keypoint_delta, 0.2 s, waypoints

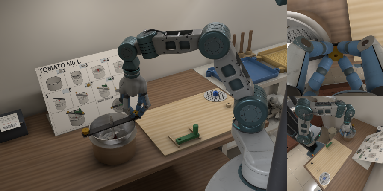R -74 709 1053, 0 100 0, 86 0 -51, 19, tips 0 -18 156, 19 0 157, 0 21 157, -19 0 157. Camera 861, -3 52 85, 100 6 0

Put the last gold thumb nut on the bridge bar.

R500500500519500499481500500t500514493i475501485m500476486r525501485
